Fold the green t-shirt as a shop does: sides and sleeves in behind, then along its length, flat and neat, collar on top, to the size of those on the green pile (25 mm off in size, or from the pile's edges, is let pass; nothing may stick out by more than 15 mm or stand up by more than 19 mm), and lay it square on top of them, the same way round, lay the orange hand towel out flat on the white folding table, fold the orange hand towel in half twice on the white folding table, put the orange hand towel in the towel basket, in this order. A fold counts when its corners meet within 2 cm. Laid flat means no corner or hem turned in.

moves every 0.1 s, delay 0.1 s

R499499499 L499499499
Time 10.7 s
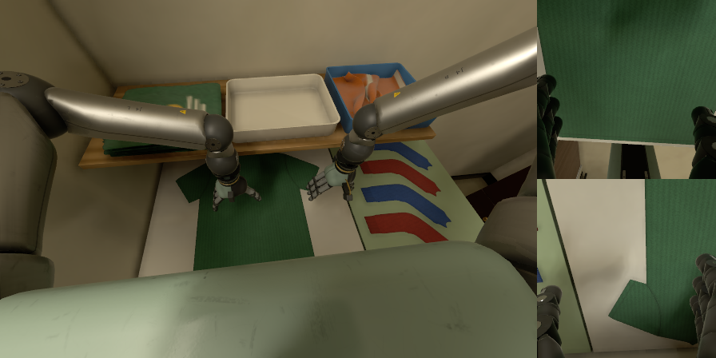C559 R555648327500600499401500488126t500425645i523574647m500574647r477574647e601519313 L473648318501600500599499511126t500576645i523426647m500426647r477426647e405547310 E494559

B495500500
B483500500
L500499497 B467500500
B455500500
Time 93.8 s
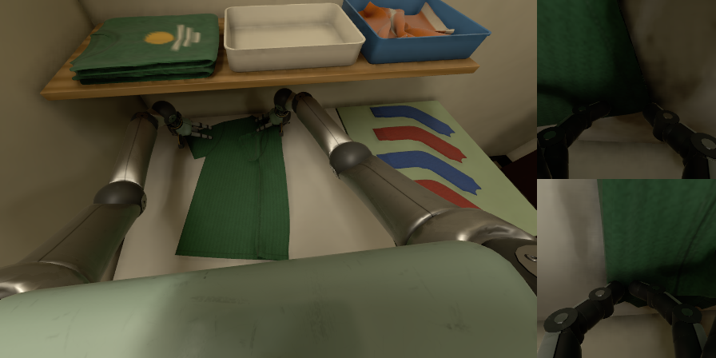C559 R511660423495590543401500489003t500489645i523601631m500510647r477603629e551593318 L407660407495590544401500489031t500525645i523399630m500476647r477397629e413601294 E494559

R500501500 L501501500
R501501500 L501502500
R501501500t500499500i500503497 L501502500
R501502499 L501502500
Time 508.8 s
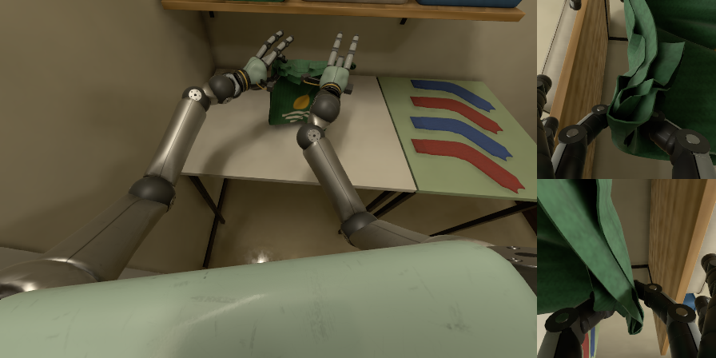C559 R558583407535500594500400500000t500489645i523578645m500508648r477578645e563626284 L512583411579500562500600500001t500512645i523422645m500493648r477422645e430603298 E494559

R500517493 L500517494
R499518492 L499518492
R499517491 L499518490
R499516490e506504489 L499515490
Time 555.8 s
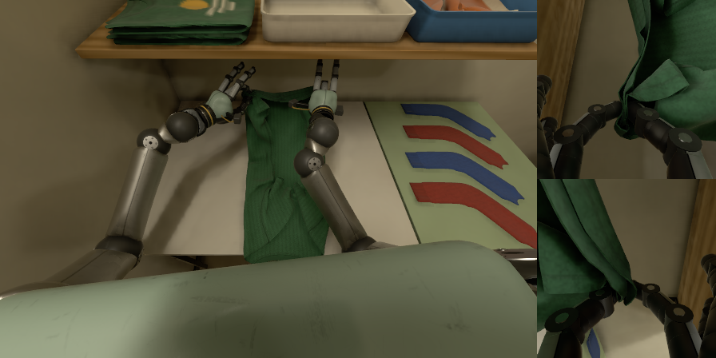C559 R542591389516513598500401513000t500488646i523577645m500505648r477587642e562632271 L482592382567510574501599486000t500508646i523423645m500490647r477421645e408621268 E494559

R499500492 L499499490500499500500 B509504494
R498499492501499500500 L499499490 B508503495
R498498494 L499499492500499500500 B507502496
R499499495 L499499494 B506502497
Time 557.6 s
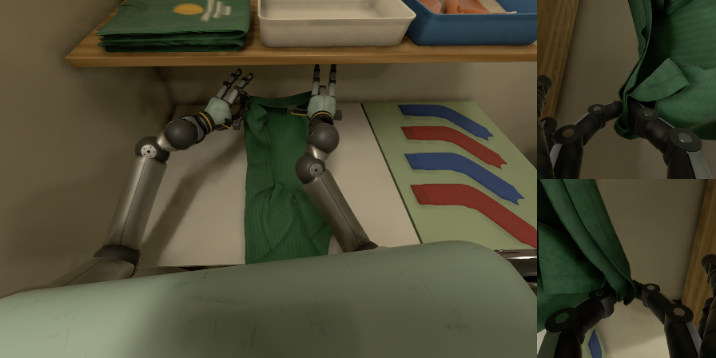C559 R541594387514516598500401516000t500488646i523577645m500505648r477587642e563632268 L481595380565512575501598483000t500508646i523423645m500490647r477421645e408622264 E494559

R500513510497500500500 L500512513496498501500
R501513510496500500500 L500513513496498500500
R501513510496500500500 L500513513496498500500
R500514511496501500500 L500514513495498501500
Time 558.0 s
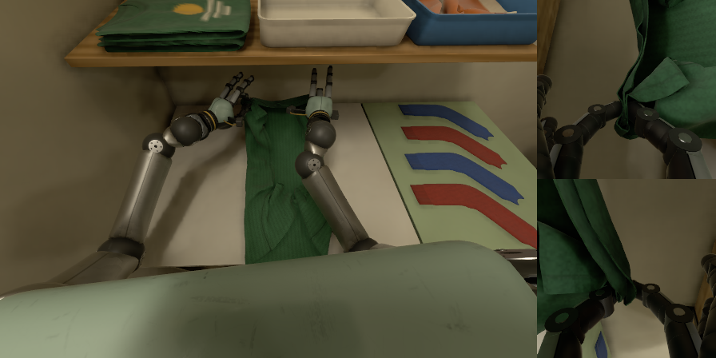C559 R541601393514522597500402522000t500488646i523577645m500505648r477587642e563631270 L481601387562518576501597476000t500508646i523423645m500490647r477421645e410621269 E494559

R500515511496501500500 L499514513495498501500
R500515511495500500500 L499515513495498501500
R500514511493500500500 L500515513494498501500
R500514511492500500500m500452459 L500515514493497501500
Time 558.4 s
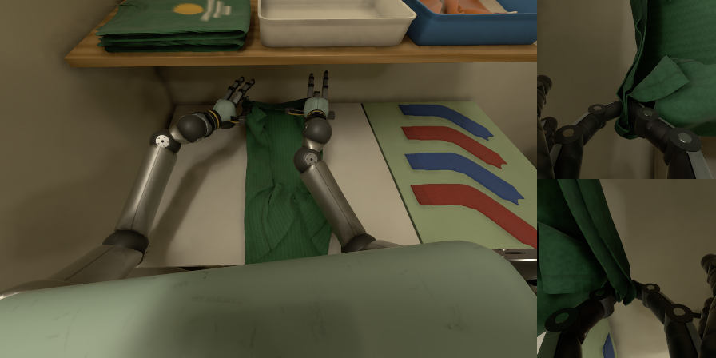C559 R541608398515529594500404530000t500488646i523577645m500505648r477587642e561630274 L481608394560525576501595468000t500508646i523423645m500490647r477421645e412619273 E494559

R500515511491500500500 L499515513492497501500
R500515511490499500500 L499515512492498501500
R500514510489499500500 L500515512492498501500
R500514510489500499500 L500514512492498501500
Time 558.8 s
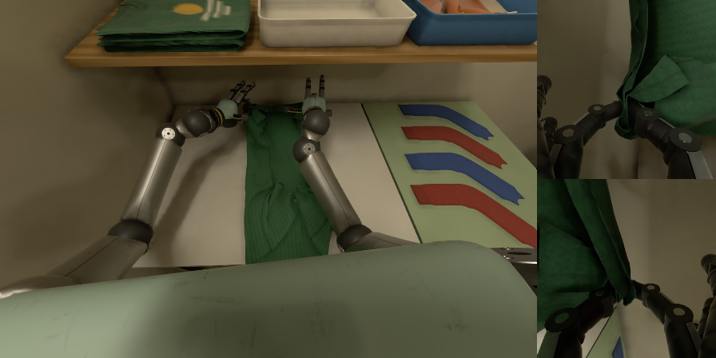C559 R541616403515543589499410543000t500488646i523577645m500505648r477587642e558628279 L480616400557535575501590457000t500508646i523423645m500490647r477421645e415617278 E494559

R500514510490500499500 L499514511492498501500
R499515510490500500500 L499515511492498501500
R500515509490500500500 L499515511493498501500
R500515510491500500500 L499515511493498501500
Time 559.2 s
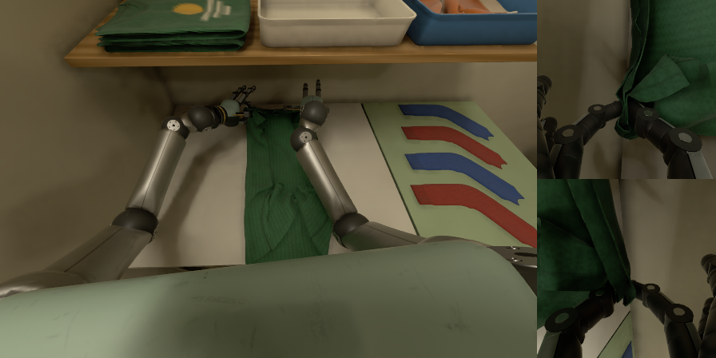C559 R541622408515554583499416555000t500488646i523577645m500505648r477587642e556625285 L480622404555543572501585448000t500508646i523423645m500491647r477421645e417614283 E494559

R500515510492500500500 L500515510494499500500
R499515509494500500500 L500516510496500500500
R500515509496500500500 L499516510498500500500
R500515508497500500500 L499515509498500500500
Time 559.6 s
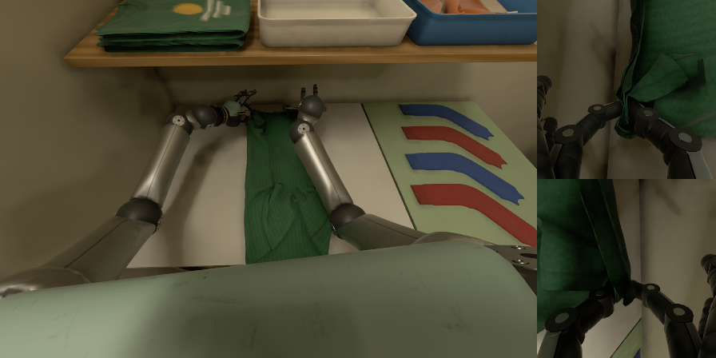C559 R541630412516563576498423564000t500488646i523577645m500505648r477587642e553622290 L480630409554549569501581441000t500508646i523423645m500491647r477421645e420611287 E494559

R499515508497500500500 L500514509
R500514508498500500500 L500514509499499500500
R500514508498500500500 L500515508498499500500
R500514507498499500500 L500513507
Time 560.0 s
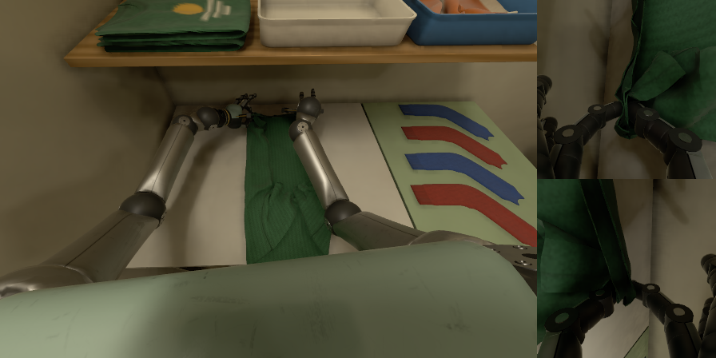C559 R541637416516566574498426567000t500488646i523577645m500505648r477587642e550621291 L480637414553550568502580439000t500508646i523423645m500491647r477421645e422609290 E494559

R500508504 L500508504499500501500
R500502501499500500500
hold
hold
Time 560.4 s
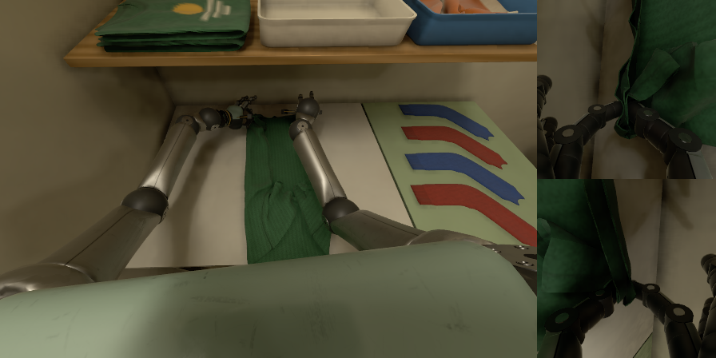C559 R540640418516567572498427568000t500488646i523577645m500505648r477587642e548620293 L480640415553552567501579438000t500508646i523423645m500491647r477421645e424607293 E494559

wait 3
Rt500532479i500502499m500455463r500504497 L500500499500500499500t500468478i500498499m500545466r500498499
R501499500501500501500t500516490i500511495m500476483r500508494 L500500500t500486490i500489494m500526484r500490494
Rt500493498i500521488m500508497r500513490 L500500500t500510497i500482490m500496497r500486492
R500499500t500483499i500518489m500523499 L500499500t500521499i500481488m500481500r500481488
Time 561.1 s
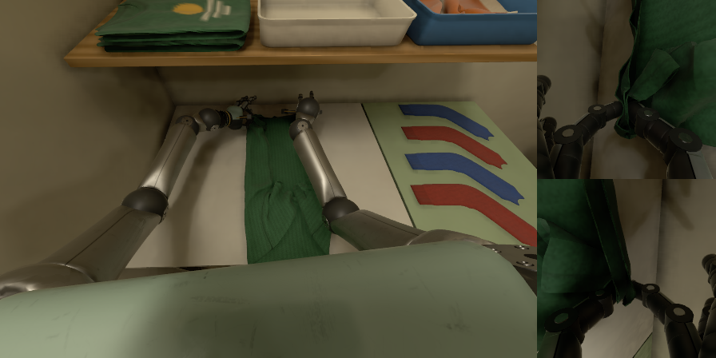C559 R541640418515567573499427568000t500487645i523583643m500505647r477588641e548620292 L479640416554551567502579438000t500509646i523417643m500491647r477417643e424607293 E494559

R500499500t500480500i500515488m500526500 L500499500t500523499i500484489m500478500r500487491
R500499500i500508494r500506495 Li500490492m500481501r500490492
R500499501t500493500i500506495m500508500r500504497 L500499500t500508500m500493500
R500499502m500501500 L500499501t500502500
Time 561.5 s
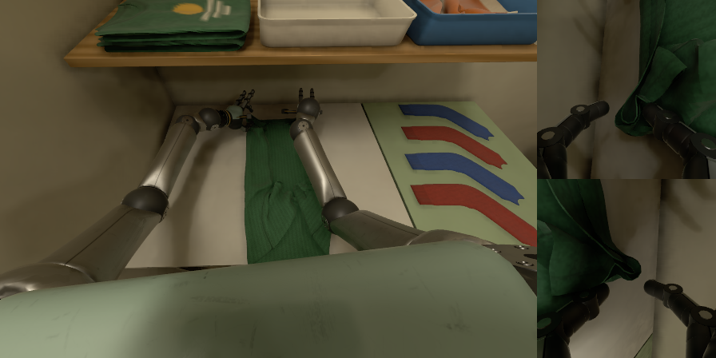C559 R541640419515567573499427568038t500472645i523600631m500528646r477596635e548620292 L479640416554551567502579438037t500528645i523399631m500473646r477403634e424607293 E494559

R500499505t500501500m500498500r500504497 L500499505i500498498
R499499508r500504496 L500500508r500496496
R499500510r500504496 L500499510
R500500510 L500499510
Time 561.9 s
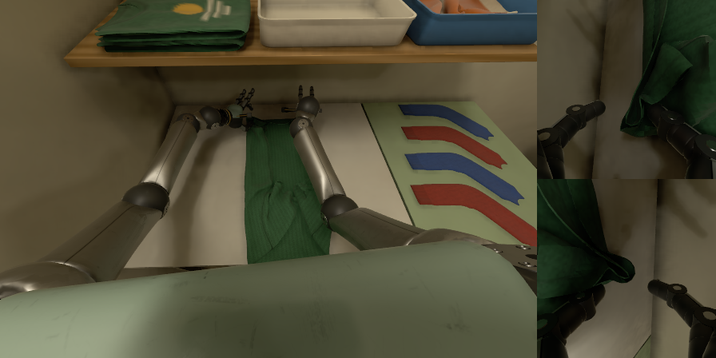C559 R540640422515567573499427568041t500470645i523603629m500528646r477599633e547618295 L479641419554551567502579438041t500530645i523400631m500471646r477401632e426603297 E494559

R500498510r500502498 L500498511i500497497
R500497510 L499497511
R500496510 L499496509
R500495507r500506495 L500495506
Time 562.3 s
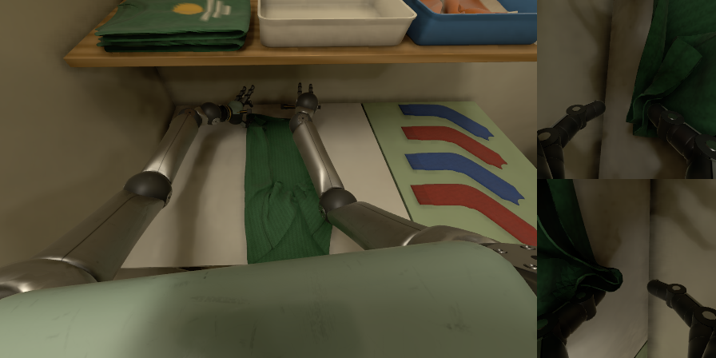C559 R540640427515567573499427568040t500470645i523603629m500528646r477597634e545615299 L479640424554551567502579438041t500530645i523399631m500471646r477401633e428597301 E494559

R500492504 L500492503
R500490500 L500489500
R501488498 L500488497
R501486497r500501499 L500487497
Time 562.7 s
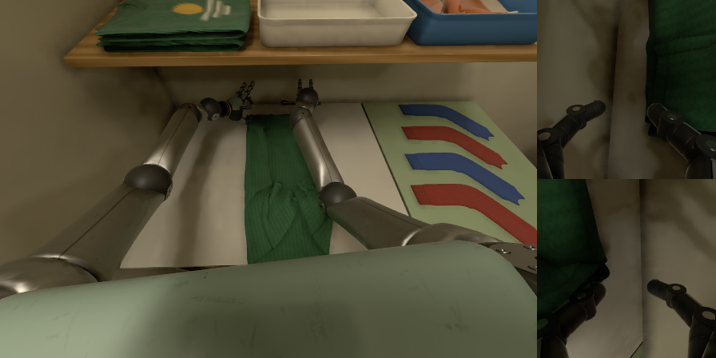C559 R540637428515567573499427568040t500470645i523603629m500528646r477602630e546613300 L479637426554551567502579438041t500530645i523400631m500471646r477401633e428596302 E494559

R501486497 L500487497
R500488497 L500487497
R500488497 L500489495
R500488495 L500488495
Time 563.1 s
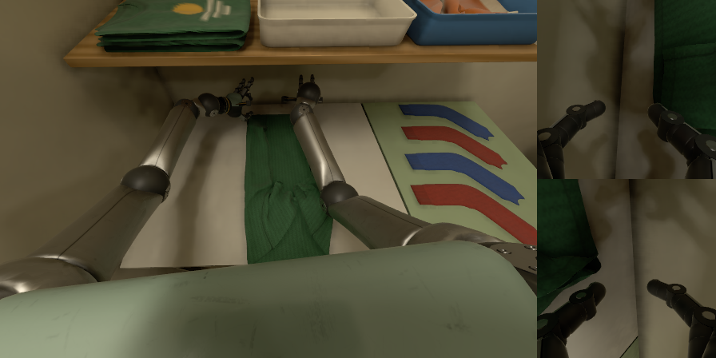C559 R540632427515567573499426568040t500470645i523603629m500528646r477603629e547613301 L479632425553551567502579438041t500530645i523400631m500471646r477401633e427597301 E494559

R500489494 L500489494
R500490493 L500489493
R501489493 L500490492
R501489493 L501489492
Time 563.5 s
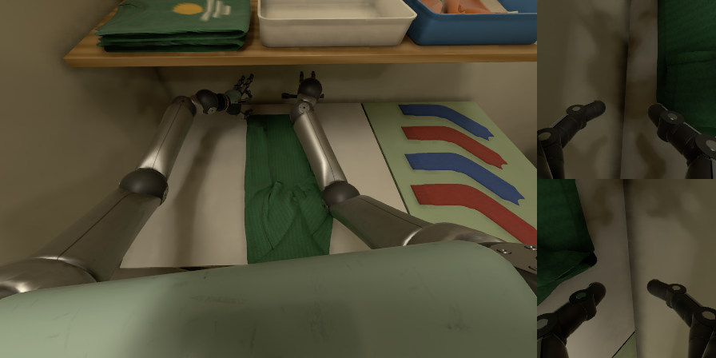C559 R540627425515567573499426568040t500470645i523603629m500528646r477603629e548613301 L479628423553551567502579438041t500530645i523400631m500471646r477401633e425599300 E494559

R501490492 L501489492
R500491491 L500490492
R500494494 L500494494
hold
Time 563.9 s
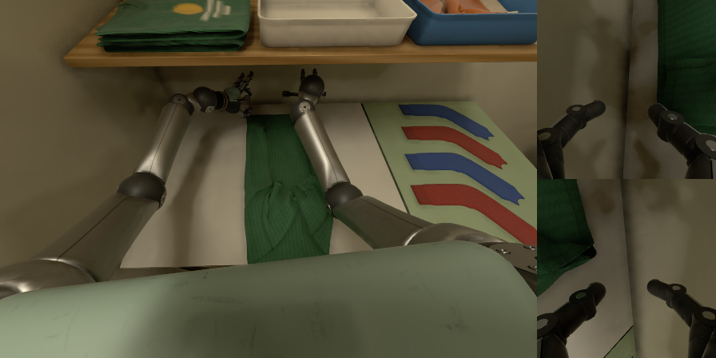C559 R540624422515567573499426568040t500470645i523603629m500528646r477603629e550614300 L479624420553551567502579438041t500530645i523400631m500471646r477401633e424600298 E494559

R500499499
hold
hold
L500499498
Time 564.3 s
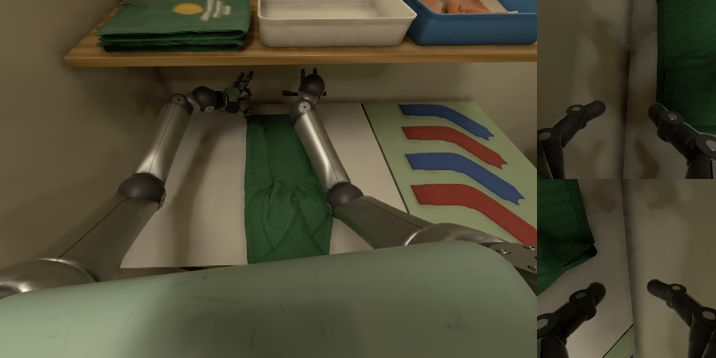C559 R541624422515567573499427568040t500470645i523603629m500528646r477603629e550614300 L479624420554551567502579438041t500530645i523400631m500471646r477401633e424600298 E494559

hold
R500498499
hold
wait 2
R502498493499500501500 L500497493
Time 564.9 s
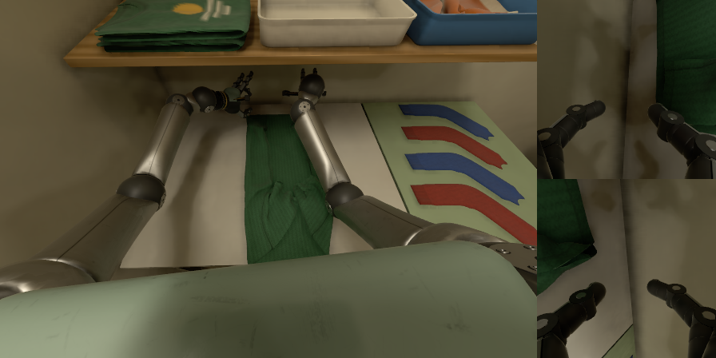C559 R540623422515567573499427568040t500470645i523603629m500528646r477603629e550614301 L479624420554551567502579438041t500530645i523400631m500471646r477401633e424600298 E494559

R504496487498499501500 L500496486499500500500
R506496483498498501500 L500496482497500500500
R506496482498498502500 L500496481497500500500
R507496482498498503500 L500496481497500500500
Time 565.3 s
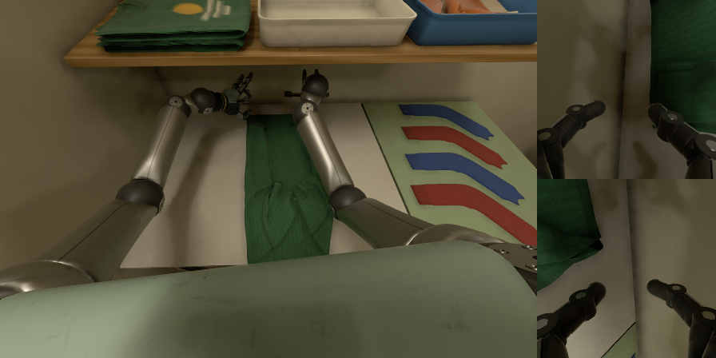C559 R542622417512569571498428570040t500470645i523603629m500528646r477603629e554617298 L479623414554553566502577436041t500530645i523400631m500471646r477401633e422604295 E494559

R507496481498498503500 L499496480497500500500
R507496480498497502500 L499495479497500500500
R506496480497497502500 L499496478497500501500
R506496481497498502500 L500495479497500501500
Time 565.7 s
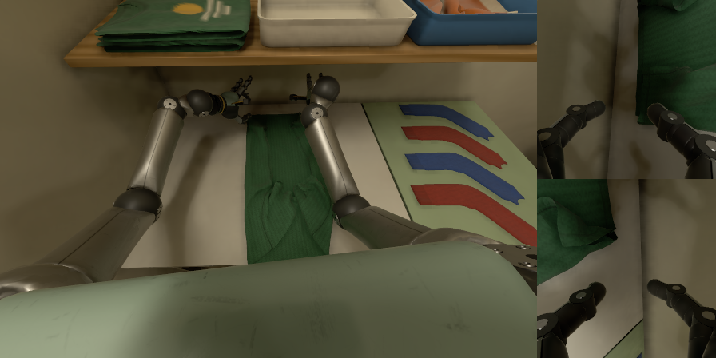C559 R545621410508571570498430571040t500470645i523603629m500528646r477603629e556619294 L479622407553555564502575433041t500530645i523400631m500471646r477401633e420607292 E494559

R506496483498498502500 L500496481497500500500
R506497484498498502500 L500497483497500500500
R504497486498498502500 L500497485
R502497491 L500497491499500500500
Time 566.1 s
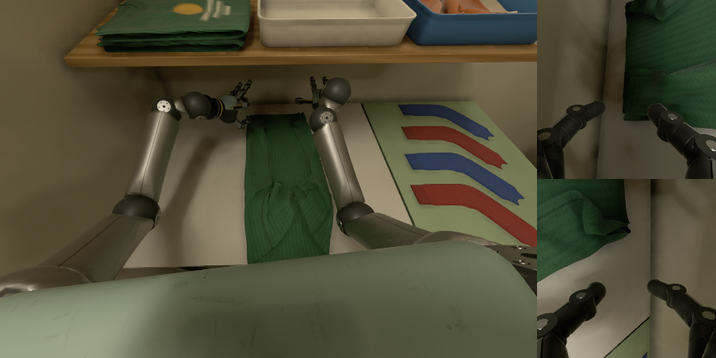C559 R547620402503574567498433574040t500470645i523603629m500528646r477603629e559622290 L479620398553559562502572430041t500530645i523400631m500471646r477401633e418610288 E494559

hold
hold
hold
hold
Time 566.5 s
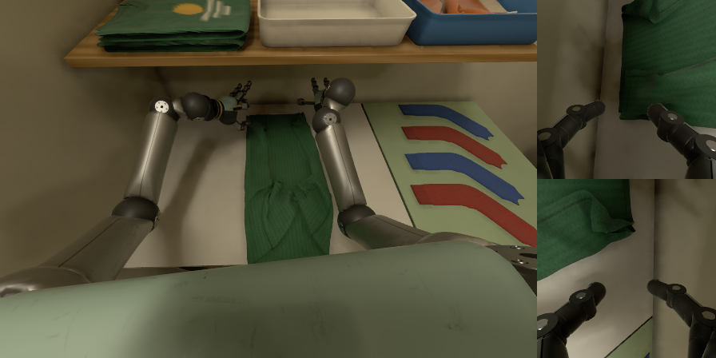C559 R547620401502574567498433574040t500470645i523603629m500528646r477603629e559622290 L479620397553559561502571430041t500530645i523400631m500471646r477401633e418610288 E494559

hold
R499501493501501500500 L501498495499498499500
R498503486 L502497492498495497500
R497504482502500499500 L503497491498494497500
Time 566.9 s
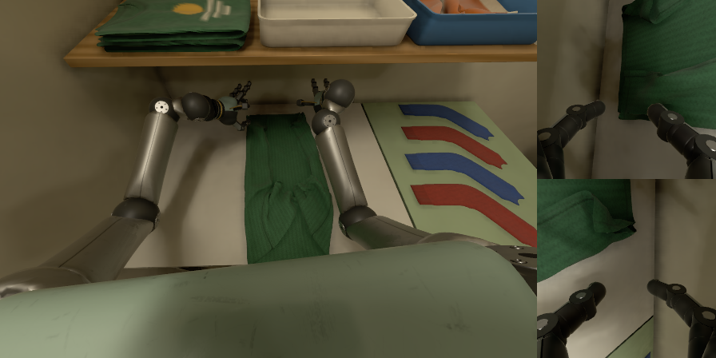C559 R547620399502574567499433574040t500470645i523603629m500528646r477603629e560623289 L479620396552559562504570429041t500530645i523400631m500471646r477401633e419610288 E494559

R497504481502500499500 L504497491498493497500
R496505481 L505497490498493497500
R496505480501501500500 L505497490498492496500
R496505479502501500500 L504497490497492496500
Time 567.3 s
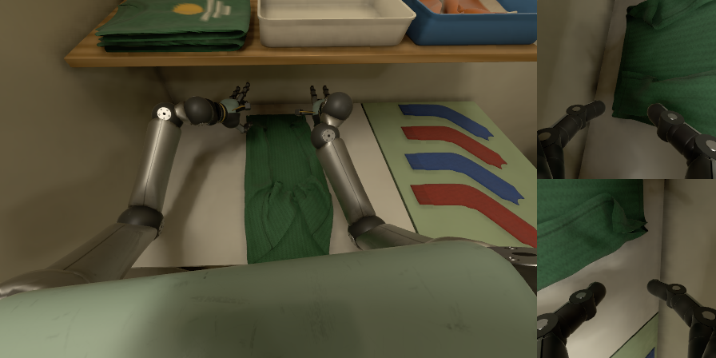C559 R545623390503572569498431572040t500470645i523603629m500528646r477603629e569626282 L481619392548558566517567428041t500530645i523400631m500471646r477401633e421615284 E494559

R496505478502501499500 L504497489497491496500
R495506477502501499500 L504497488498491496500
R496506477502501499500 L505496488498491496500
R495506477502500500500 L505496489497491496500
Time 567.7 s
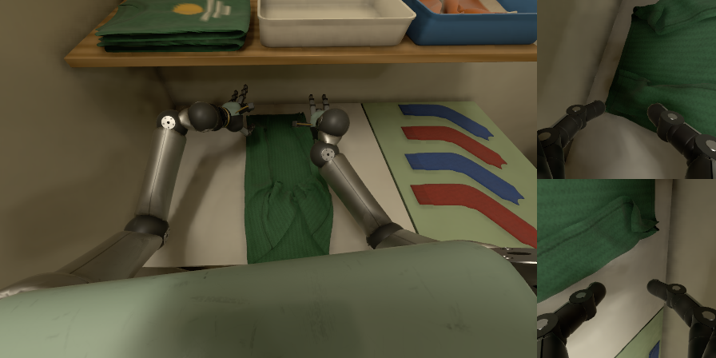C559 R543626381505570571499428570040t500470645i523603629m500528646r477603629e581625278 L482617387543558569531562428041t500530645i523400631m500471646r477401633e424619280 E494559

R495505478502500500500 L505497489497491496500
R495505478502501499500 L504497489497492497500
R495504479502501499500 L504497490498492497500
R496504481 L503497491498492497500
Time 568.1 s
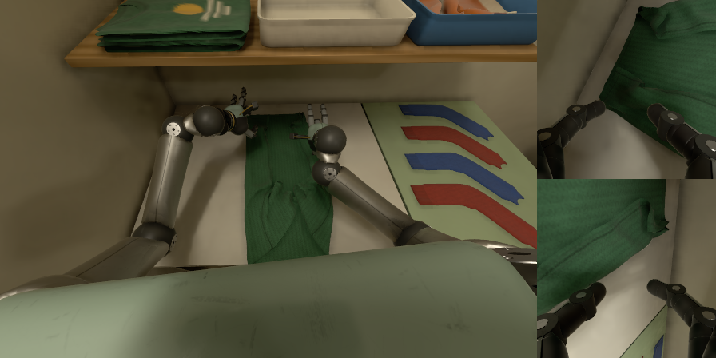C559 R542628372507567574498426567040t500470645i523603629m500528646r477603629e597618279 L484616383537559572543557430041t500530645i523400631m500471646r477401633e428621277 E494559

R495504482501500500500 L502497490498493497500
R495503483 L502497491498494497500e504503497
R496502484501500499500 L503497492498494497500e504502498
R497502489 L502497495
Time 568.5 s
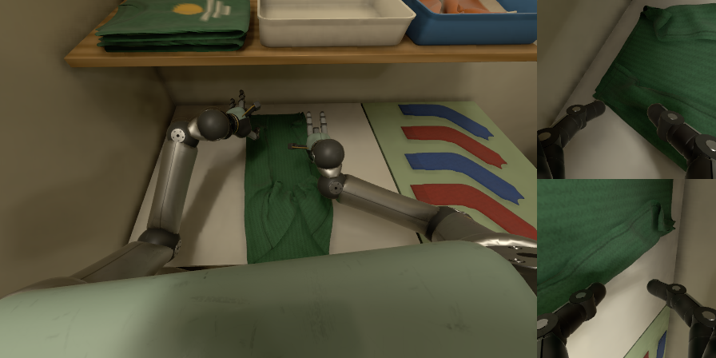C559 R540630366507566575499425566040t500470645i523603629m500528646r477603629e606610283 L485616380533560573552553433041t500530645i523400631m500471646r477401633e430623275 E494559

R498500495500500500500
hold
hold
hold
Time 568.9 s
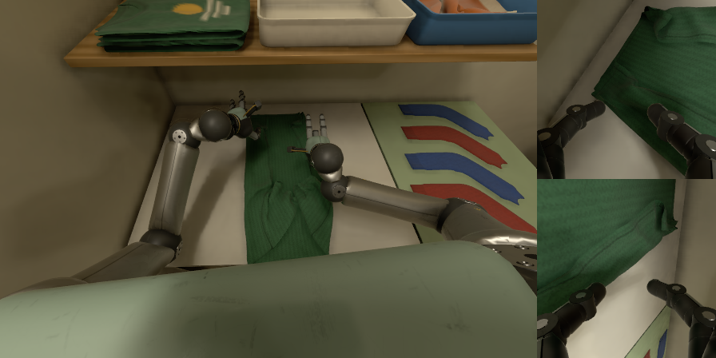C559 R540631364507566575498425566040t500470645i523603629m500528646r477603629e609604286 L485615379532560573554552434041t500530645i523400631m500471646r477401633e431623274 E494559

hold
L499500499
R498499499
L498499499
hold
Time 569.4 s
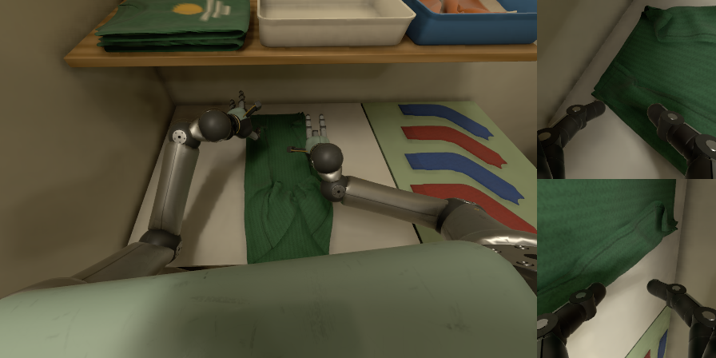C559 R540631364507566575498425566040t500470645i523603629m500528646r477603629e609605286 L485616379532560573553552434041t500530645i523400631m500471646r477401633e430623274 E494559

hold
L500499499
hold
R499499498 L500500499
Re497499500 Le495496498
Re495499498 Le493494497
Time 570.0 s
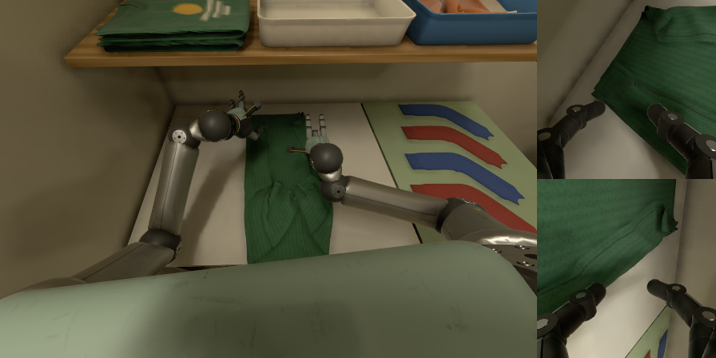C559 R540631364507566575498425566040t500470645i523603629m500528646r477603629e609605286 L485616379532560573553552434041t500530645i523400631m500471646r477401633e430623274 E494559

Re494501494 Le492492496
Re494502491 Le491491496
Re493502489 Le490490495
R499500499e491503486 Le490488495
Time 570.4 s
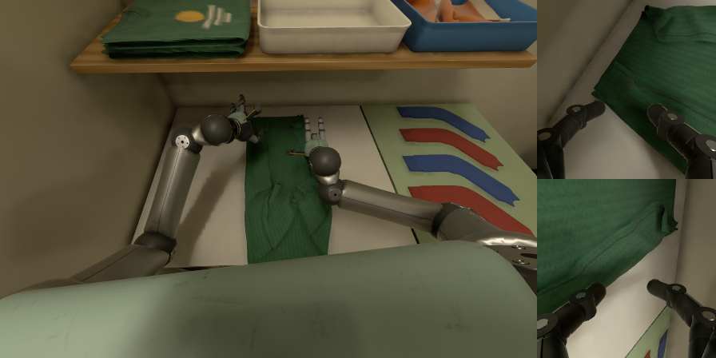C559 R540636364507566575498425566040t500470645i523603629m500528646r477603629e607609283 L485620379532560573553552434041t500530645i523400631m500471646r477401633e426624272 E494559

Re490504482 L499500499e489486494
Re489503479 Le488485494
Re489501478 Le489484494
Re490498478 Le490482494
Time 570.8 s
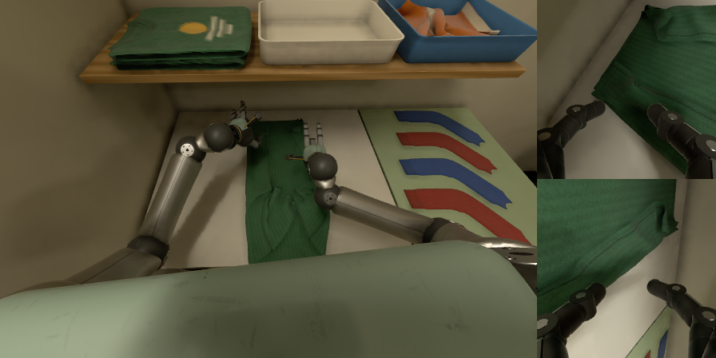C559 R539643364507566575498425566040t500470645i523603629m500528646r477603629e603616275 L485627379532560573554552434041t500530645i523400631m500471646r477401633e422625269 E494559

R500500498e490495479 Le491481494
Re491492480 Le492480494
Re493489483 Le493480494
Re494488485 Le494480494
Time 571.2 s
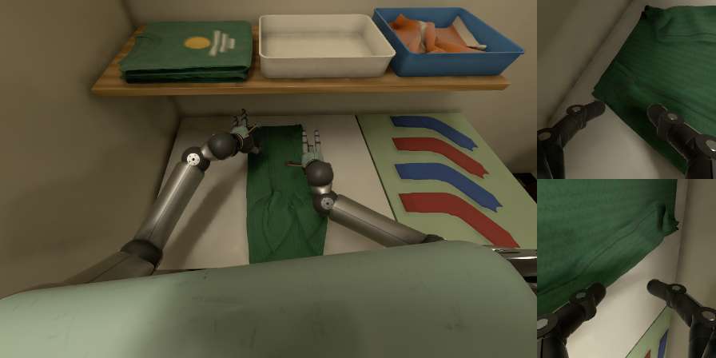C559 R539652364507566575498425566040t500470645i523603629m500528646r477603629e600621267 L485636380532560573553552434041t500530645i523400631m500471646r477401633e418625266 E494559

Re494486487 Le495480495
Re495485489 Le496480495
Re495484491 Le497480496
R500499499e495484492 Le498480496
